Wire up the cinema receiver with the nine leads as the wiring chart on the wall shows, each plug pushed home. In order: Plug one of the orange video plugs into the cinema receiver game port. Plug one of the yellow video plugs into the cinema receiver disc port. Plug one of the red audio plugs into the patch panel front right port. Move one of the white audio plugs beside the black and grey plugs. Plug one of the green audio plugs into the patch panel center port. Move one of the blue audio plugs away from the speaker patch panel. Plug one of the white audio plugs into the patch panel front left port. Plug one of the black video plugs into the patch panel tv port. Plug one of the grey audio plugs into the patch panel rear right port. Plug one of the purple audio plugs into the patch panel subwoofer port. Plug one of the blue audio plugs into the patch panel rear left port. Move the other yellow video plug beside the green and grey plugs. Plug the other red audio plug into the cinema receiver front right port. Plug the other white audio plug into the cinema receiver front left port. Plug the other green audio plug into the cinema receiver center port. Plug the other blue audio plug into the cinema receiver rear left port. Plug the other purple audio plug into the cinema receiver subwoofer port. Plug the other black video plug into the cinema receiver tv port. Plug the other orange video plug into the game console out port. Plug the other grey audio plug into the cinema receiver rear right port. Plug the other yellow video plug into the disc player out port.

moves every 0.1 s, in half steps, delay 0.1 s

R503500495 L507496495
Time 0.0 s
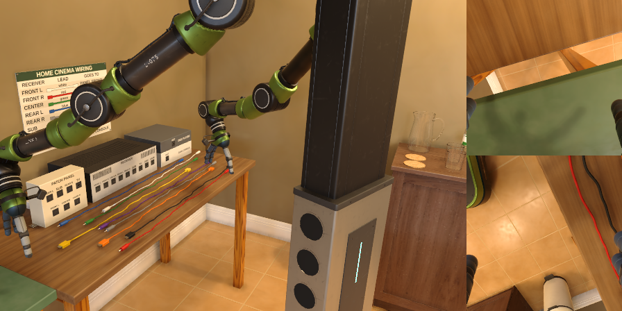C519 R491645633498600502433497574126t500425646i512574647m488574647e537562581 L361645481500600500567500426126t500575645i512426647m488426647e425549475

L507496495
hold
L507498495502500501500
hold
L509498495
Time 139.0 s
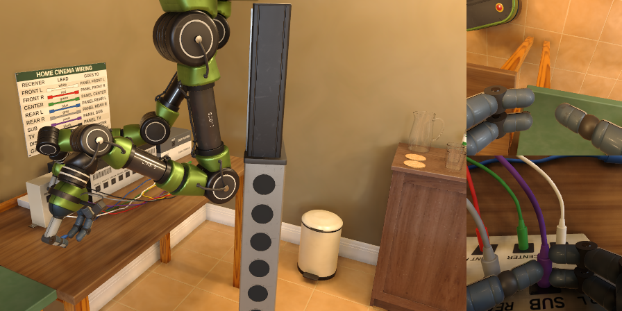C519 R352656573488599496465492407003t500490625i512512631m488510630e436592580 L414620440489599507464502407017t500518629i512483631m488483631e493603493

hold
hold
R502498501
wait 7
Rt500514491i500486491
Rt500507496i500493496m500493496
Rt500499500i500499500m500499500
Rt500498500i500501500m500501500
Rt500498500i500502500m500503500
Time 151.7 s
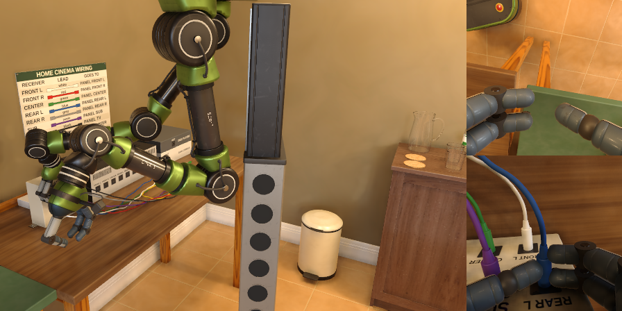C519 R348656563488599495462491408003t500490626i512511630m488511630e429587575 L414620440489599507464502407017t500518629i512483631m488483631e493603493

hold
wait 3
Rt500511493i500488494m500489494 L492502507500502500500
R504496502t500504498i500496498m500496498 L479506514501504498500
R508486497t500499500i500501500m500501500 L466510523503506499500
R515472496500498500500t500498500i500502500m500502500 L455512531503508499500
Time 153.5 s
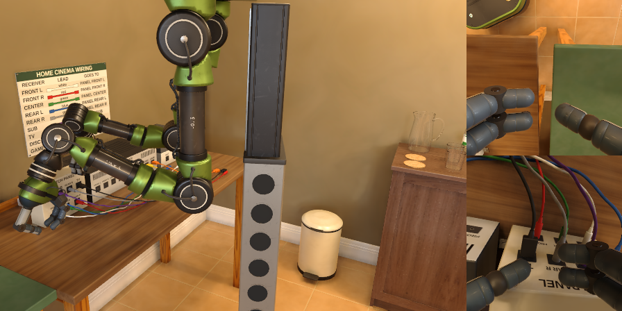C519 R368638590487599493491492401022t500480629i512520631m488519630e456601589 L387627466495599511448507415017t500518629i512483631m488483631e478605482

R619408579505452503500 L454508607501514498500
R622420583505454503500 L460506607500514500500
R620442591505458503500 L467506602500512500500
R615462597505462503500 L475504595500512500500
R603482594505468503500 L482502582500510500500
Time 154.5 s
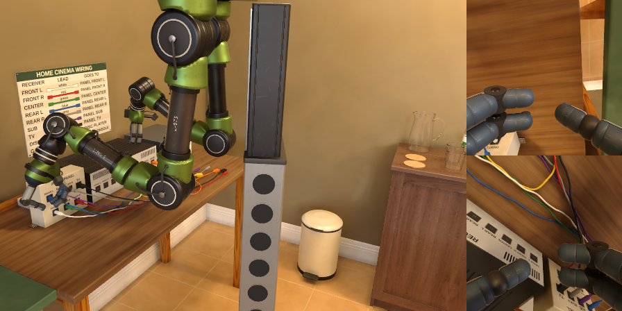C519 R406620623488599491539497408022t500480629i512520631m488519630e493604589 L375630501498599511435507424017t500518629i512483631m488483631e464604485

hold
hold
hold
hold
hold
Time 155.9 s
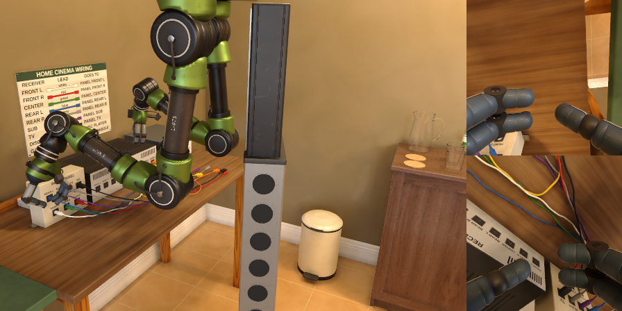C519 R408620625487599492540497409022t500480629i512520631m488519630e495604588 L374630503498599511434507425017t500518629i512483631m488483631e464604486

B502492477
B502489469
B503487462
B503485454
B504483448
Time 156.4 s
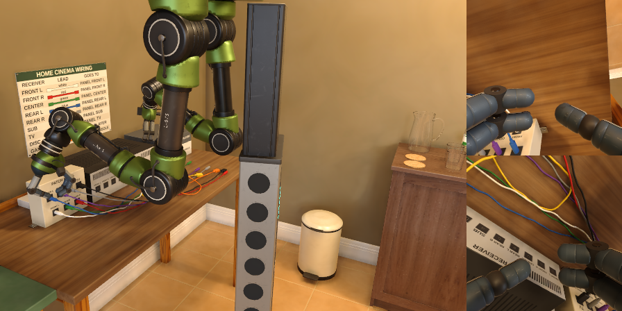C519 R416620638487599493531498405022t500480629i512520631m488519630e499604593 L371630520499599512427507432017t500518629i512483631m488483631e458604494

B504481442
B504479436
B504477431
B504475427
B504474424
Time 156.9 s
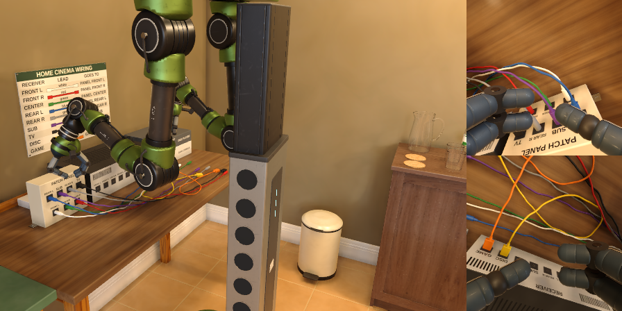C519 R441620665486599496509497400022t500480629i512520631m488519630e511604602 L369630560502599512414507450017t500518629i512483631m488483631e449604515

B504473421
B505473418
B505472417
B505472417
B504472417
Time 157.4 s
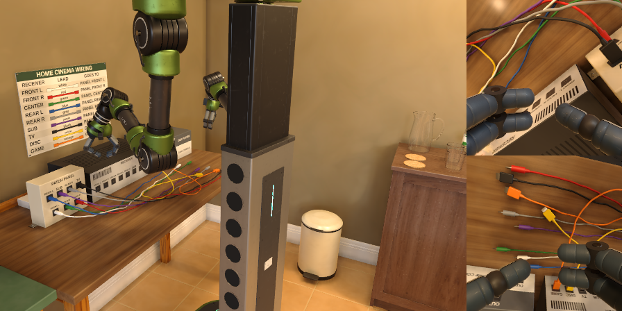C519 R481620691485599501479497402022t500480629i512520631m488519630e530604610 L382630612505599510403507478017t500518629i512483631m488483631e445604546

B504473417
B505473419
B505474423
B504475426
B504477430
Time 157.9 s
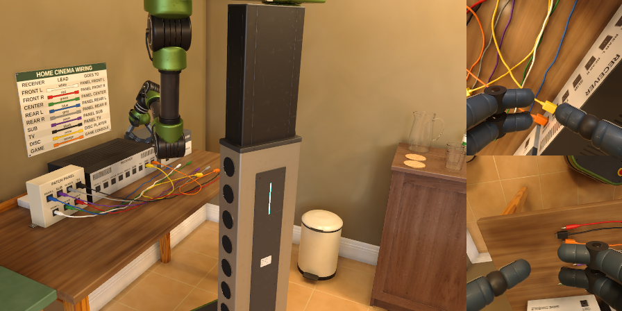C519 R529621704486599505451497413022t500480629i512520631m488519630e551604612 L411630659508599508401507508017t500518629i512483631m488483631e450604576

B504478434
B504480440
B503482446
B503484453
B503486459
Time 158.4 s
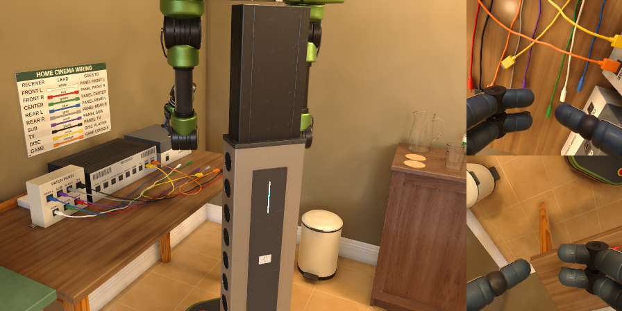C519 R568621703487599508431497427022t500480629i512520631m488519630e566604609 L442630688509599506405507532017t500518629i512483631m488483631e460604598

B503489466
B502492474
B501494482
B501497490
hold
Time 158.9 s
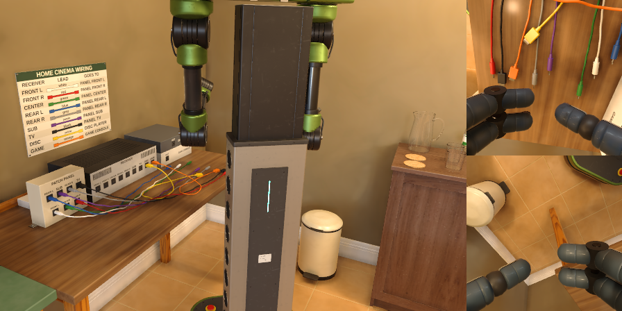C519 R586621700488599510423497436022t500480629i512520631m488519630e574604606 L460630699510599505410507543017t500518629i512483631m488483631e467604608

hold
hold
hold
hold
hold
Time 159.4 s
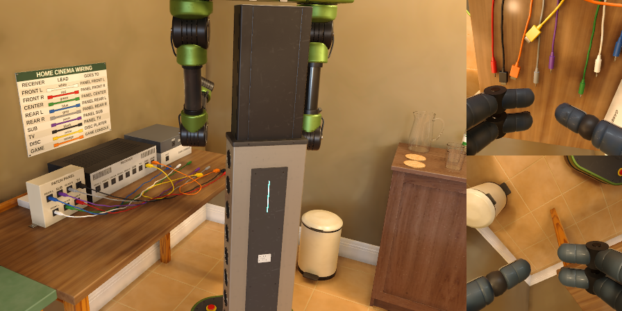C519 R586620700489599510423497436022t500480629i512520631m488519630e574604606 L460630700510599505410507543017t500518629i512483631m488483631e467604609

L503514486500508500500
L504532473500518500500
L506556461500532500500
L508576457502544501500
L508592457502556501500
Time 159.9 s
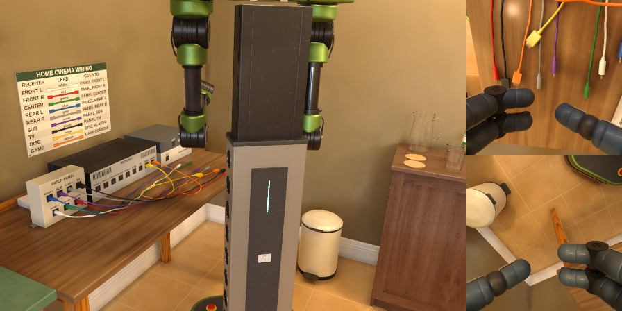C519 R587621700489599510423497436022t500480629i512520631m488519630e574604606 L461634697511599504414507550017t500518629i512483631m488483631e467605604

L508604462502564501500
L508608466502568501500
L506608470504568502500
L504602473504562502500
L503594477504552502500
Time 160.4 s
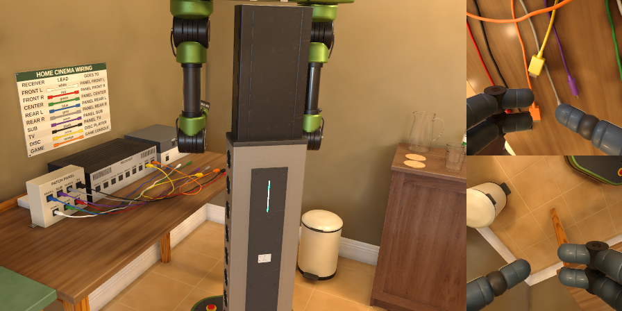C519 R587621700489599510423497436022t500480629i512520631m488519630e574604606 L462654690511599499442507581017t500518629i512483631m488483631e467605590

L504578479503540499500
L504562484503530499500
L503540490
hold
hold
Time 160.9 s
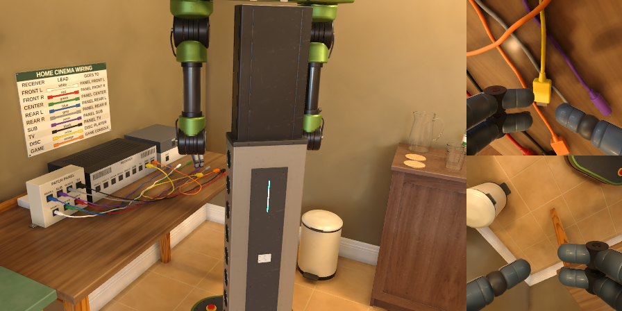C519 R587620700489599510423497436022t500480629i512520631m488519630e574604606 L463669686510599498466505594017t500518629i512483631m488483631e468604585

hold
hold
L504512496502496505500t500504500i500496500m500496500
L507524495505490509500
L508536493505488512500
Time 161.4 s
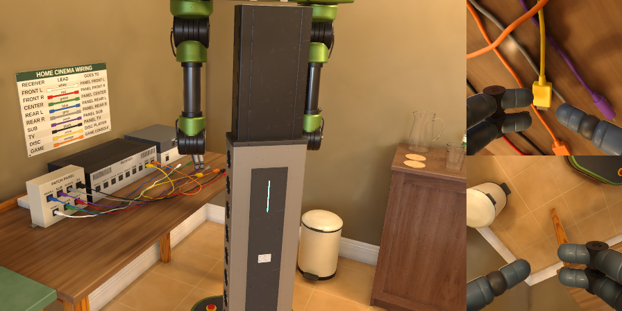C519 R587621700489599510423497436022t500480629i512520631m488519630e574604606 L463671686509600498466504594021t500520629i512481631m488481631e468604585

L507540495505488512500
L504538496
L504534497
L501526498
L501518498
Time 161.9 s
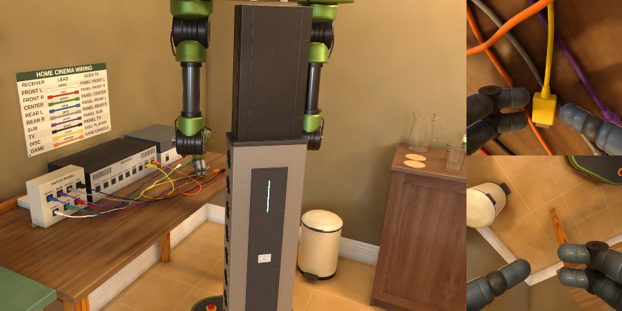C519 R587620700489599510423497436022t500480629i512520631m488519630e574604606 L464678686503600501461500592025t500522629i512479631m488479631e467604584

L501510498
hold
hold
hold
L500502500t500495500i500505500m500505500
hold
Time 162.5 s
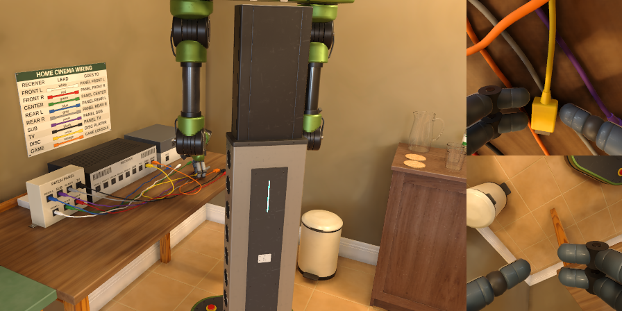C519 R587620700489599510423497436022t500480629i512520631m488519630e574604606 L464680686503600501461500592025t500522629i512479631m488480630e467604585

Li500505500
L498502499t500501500i500505500m500505500
Lt500499499i500501499m500501500
Lt500491495i500506496m500506497
L499496497t500483490i500511494m500511495
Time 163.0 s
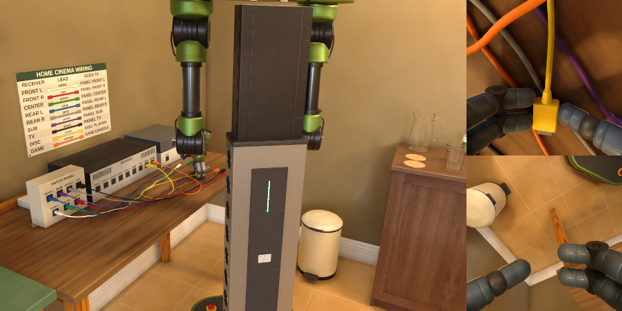C519 R587620699489599510423497436022t500480629i512520631m488519630e574604606 L464680686503600501461500592018t500519629i512484631m488483630e467604585

L499488497t500479486i500515492m500515492
L501480498t500481487
L501474498
L501472498t500484489i500514492
L501474498i500514493
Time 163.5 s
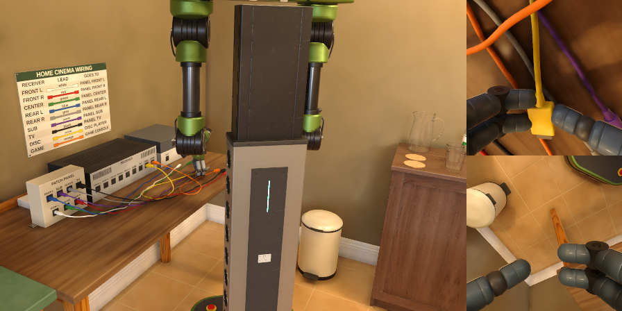C519 R587621700489599510423497436022t500480629i512520631m488519630e574604606 L464677686503600501461500592011t500514626i512486629m488484630e467604584

L501480498
hold
hold
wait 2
L495498506500496500500
L491498518500492500500
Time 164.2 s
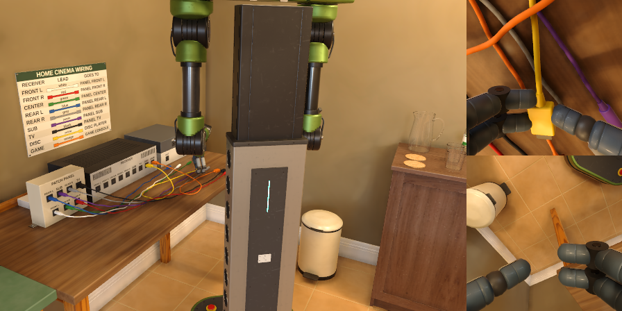C519 R587620700489599510423497436022t500480629i512520631m488519630e574604606 L464675686503600501461500592011t500514626i512486629m488484630e467604584

L483496534497486501500
L478492549493480501500
L475488568487472503500
L476482584485462504500
L484474595485454504500
